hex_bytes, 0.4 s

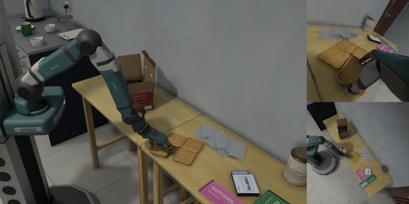R 31 903 1045, 14 95 28, 89 1 -46, 59, tips 15 -3 124, 15 97 126, 6 45 62. Base. Camera 923, 0 53 85, 100 1 0

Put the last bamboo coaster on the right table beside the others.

8248048627E88067FF8C2800800800800800800800800800800800800
